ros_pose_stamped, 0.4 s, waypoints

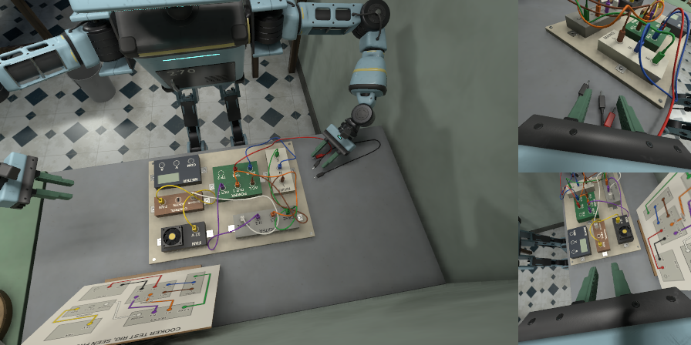R 529 -333 295, 0 57 -82, 100 -1 0, 25. L 431 386 36, 38 -70 -61, -88 -47 -1, 46. Base. Camera 838 93 932, -40 7 -91, 16 99 0
right_pose: {position: {x: 0.5294, y: -0.3330, z: 0.2953}, orientation: {x: -0.677, y: -0.672, z: -0.213, w: 0.213}}
right_gripper: {position: 0.0249}
left_pose: {position: {x: 0.4307, y: 0.3862, z: 0.0363}, orientation: {x: 0.768, y: -0.463, z: 0.381, w: 0.226}}
left_gripper: {position: 0.0459}
base: {forward: 0.0000, left: 0.0000, turn_left: 0.000}

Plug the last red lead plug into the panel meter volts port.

right_pose: {position: {x: 0.5293, y: -0.3321, z: 0.2954}, orientation: {x: -0.677, y: -0.672, z: -0.213, w: 0.213}}
left_pose: {position: {x: 0.4304, y: 0.3858, z: 0.0342}, orientation: {x: 0.767, y: -0.463, z: 0.381, w: 0.225}}
left_gripper: {position: 0.0239}
base: {forward: 0.0007, left: 0.0001, turn_left: 0.000}
